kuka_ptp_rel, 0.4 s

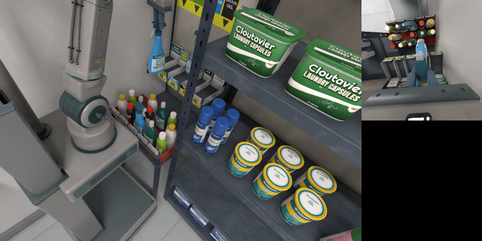R joints -5 16 15 88 -6 74 28, 539 137 621, 6 -1 -100, 13 99 0, 24. Torso joints 598. Base. Camera -127 -469 1000, 58 33 -75, 63 -77 14

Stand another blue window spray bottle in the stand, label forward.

PTP_REL {A1 -0.20, A2 6.59, A3 -6.93, A4 -12.05, A5 -0.06, A6 7.03, A7 35.94}
GRIP(0.0)
